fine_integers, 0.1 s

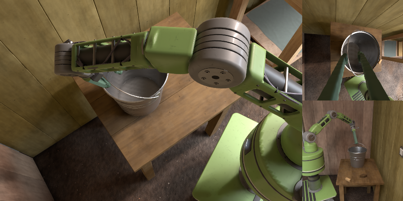R 755 94 1088, 6 -37 -93, -27 -90 34, 45. Camera 336 409 1997, 24 -31 -92, -86 -51 -5
75490,9386,108797,27490,-3573,1500,4506

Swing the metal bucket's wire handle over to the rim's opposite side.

74461,5641,111454,28510,-3844,1456,4491
